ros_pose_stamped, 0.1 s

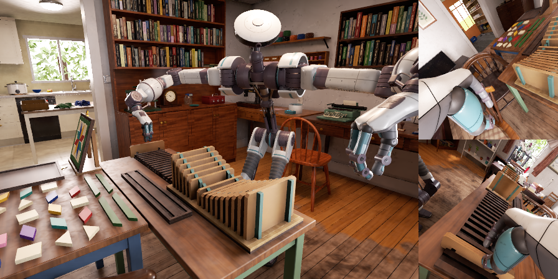R 489 -535 112, 0 -1 -100, 29 96 -1, 17, tips 19 40 153, 30 77 155, 6 78 154. L 805 616 280, 0 0 -100, -76 65 0, 17, tips 19 -40 153, 30 -78 155, 6 -78 155. Base. Camera 1430 637 487, -77 -58 -26, -59 80 -1
right_pose: {position: {x: 0.4892, y: -0.5355, z: 0.1122}, orientation: {x: 0.149, y: 0.989, z: -0.005, w: 0.000}}
right_gripper: {position: 0.0173}
right_thumb: {thumb_x: 0.0192, thumb_y: 0.0398, thumb_z: 0.1534}
right_index: {index_x: 0.0297, index_y: 0.0770, index_z: 0.1549}
right_middle: {middle_x: 0.0058, middle_y: 0.0779, middle_z: 0.1543}
left_pose: {position: {x: 0.8047, y: 0.6158, z: 0.2804}, orientation: {x: 0.420, y: -0.908, z: -0.001, w: 0.001}}
left_gripper: {position: 0.0174}
left_thumb: {thumb_x: 0.0191, thumb_y: -0.0400, thumb_z: 0.1529}
left_index: {index_x: 0.0296, index_y: -0.0778, index_z: 0.1550}
left_middle: {middle_x: 0.0061, middle_y: -0.0778, middle_z: 0.1547}
base: {forward: 0.0000, left: 0.0000, turn_left: 0.000}

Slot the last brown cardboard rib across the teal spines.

right_pose: {position: {x: 0.4882, y: -0.5357, z: 0.0992}, orientation: {x: 0.149, y: 0.989, z: -0.005, w: 0.000}}
right_thumb: {thumb_x: 0.0191, thumb_y: 0.0392, thumb_z: 0.1533}
right_index: {index_x: 0.0297, index_y: 0.0769, index_z: 0.1549}
right_middle: {middle_x: 0.0058, middle_y: 0.0780, middle_z: 0.1543}
left_pose: {position: {x: 0.8049, y: 0.6157, z: 0.2801}, orientation: {x: 0.420, y: -0.908, z: -0.001, w: 0.001}}
left_gripper: {position: 0.0173}
left_thumb: {thumb_x: 0.0189, thumb_y: -0.0398, thumb_z: 0.1527}
left_index: {index_x: 0.0296, index_y: -0.0777, index_z: 0.1550}
left_middle: {middle_x: 0.0062, middle_y: -0.0777, middle_z: 0.1547}
